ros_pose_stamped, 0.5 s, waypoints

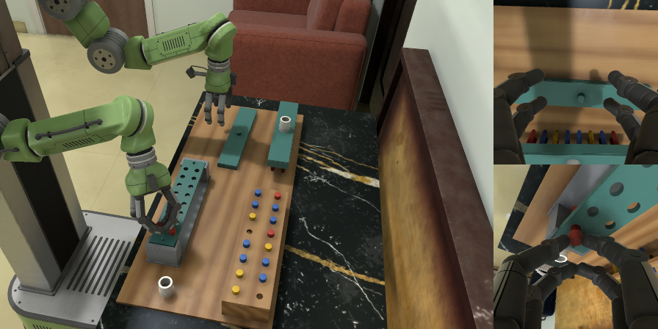R 395 -213 821, 27 -33 -91, 77 64 0, 11, tips 18 -13 146, 18 14 147, -18 8 144, -18 -6 143. L 426 223 823, 0 0 -100, 0 100 0, 71, tips 18 43 146, 18 -43 146, -18 -43 146, -18 43 146. Base. Camera 668 -792 1597, -11 72 -69, 98 18 4
right_pose: {position: {x: 0.3949, y: -0.2135, z: 0.8214}, orientation: {x: 0.412, y: 0.885, z: -0.093, w: 0.195}}
right_gripper: {position: 0.0109}
right_thumb: {thumb_x: 0.0184, thumb_y: -0.0131, thumb_z: 0.1465}
right_index: {index_x: 0.0184, index_y: 0.0138, index_z: 0.1467}
right_middle: {middle_x: -0.0184, middle_y: 0.0078, middle_z: 0.1435}
right_ring: {ring_x: -0.0184, ring_y: -0.0059, ring_z: 0.1434}
left_pose: {position: {x: 0.4265, y: 0.2230, z: 0.8231}, orientation: {x: 0.000, y: -1.000, z: -0.001, w: 0.001}}
left_gripper: {position: 0.0706}
left_thumb: {thumb_x: 0.0184, thumb_y: 0.0435, thumb_z: 0.1462}
left_index: {index_x: 0.0184, index_y: -0.0431, index_z: 0.1464}
left_middle: {middle_x: -0.0184, middle_y: -0.0434, middle_z: 0.1464}
left_ring: {ring_x: -0.0184, ring_y: 0.0432, ring_z: 0.1463}
base: {forward: 0.0000, left: 0.0000, turn_left: 0.000}

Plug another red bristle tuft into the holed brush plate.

right_pose: {position: {x: 0.3948, y: -0.2130, z: 0.8121}, orientation: {x: 0.412, y: 0.885, z: -0.092, w: 0.196}}
right_gripper: {position: 0.0000}
right_thumb: {thumb_x: 0.0184, thumb_y: -0.0091, thumb_z: 0.1455}
right_index: {index_x: 0.0184, index_y: 0.0078, index_z: 0.1447}
right_middle: {middle_x: -0.0184, middle_y: 0.0068, middle_z: 0.1435}
right_ring: {ring_x: -0.0184, ring_y: -0.0049, ring_z: 0.1434}
left_pose: {position: {x: 0.4261, y: 0.2230, z: 0.8232}, orientation: {x: 0.000, y: -1.000, z: -0.001, w: 0.001}}
left_gripper: {position: 0.0710}
left_thumb: {thumb_x: 0.0184, thumb_y: 0.0443, thumb_z: 0.1462}
left_index: {index_x: 0.0184, index_y: -0.0434, index_z: 0.1464}
left_middle: {middle_x: -0.0184, middle_y: -0.0442, middle_z: 0.1464}
left_ring: {ring_x: -0.0184, ring_y: 0.0435, ring_z: 0.1463}
base: {forward: 0.0001, left: 0.0000, turn_left: 0.000}
